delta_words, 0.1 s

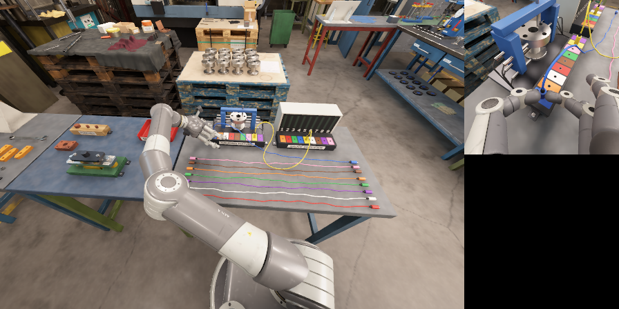R -102 598 655, 69 63 35, 44 2 -90, 7, tips 0 -14 158, 30 93 177, 0 16 161, -30 93 176. Base. Camera 676, 0 77 63, 100 0 0

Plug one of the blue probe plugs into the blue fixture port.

R down 4 close 7t500512492i500500500m500481489r500500500 B500500500
